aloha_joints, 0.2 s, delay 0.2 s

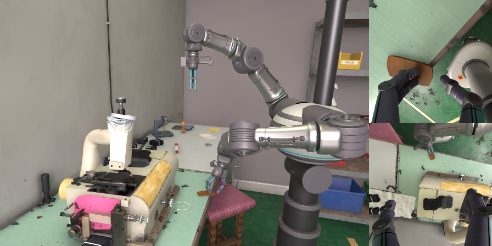R joints 145 -2 24 42 -12 -104 -72, 376 -106 393, 0 0 -100, 0 100 0, 83, tips 0 -50 96, 8 49 97, -8 49 97. L joints 84 -19 63 76 77 70 -61, 282 -104 9, 24 7 -97, -92 -29 -25, 25, tips 0 17 96, 8 -19 97, -8 -19 97. Torso joints 283. Camera 425 767 466, -3 -97 -22, -100 2 2
[1.471, -0.335, 1.094, 1.324, 1.336, 1.229, -1.059, 0.30, 0.000, 0.017, 0.096, 0.008, -0.019, 0.097, -0.008, -0.019, 0.097, 2.527, -0.038, 0.418, 0.732, -0.214, -1.821, -1.257, 1.00, 0.000, -0.050, 0.096, 0.008, 0.049, 0.097, -0.008, 0.049, 0.097, 0.283]

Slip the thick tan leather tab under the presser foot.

[1.432, -0.291, 1.067, 1.503, 1.033, 1.276, -1.072, 0.27, 0.000, 0.017, 0.096, 0.008, -0.014, 0.097, -0.008, -0.018, 0.097, 2.529, -0.035, 0.418, 0.743, -0.214, -1.812, -1.256, 1.00, 0.000, -0.050, 0.096, 0.008, 0.049, 0.097, -0.008, 0.049, 0.097, 0.284]
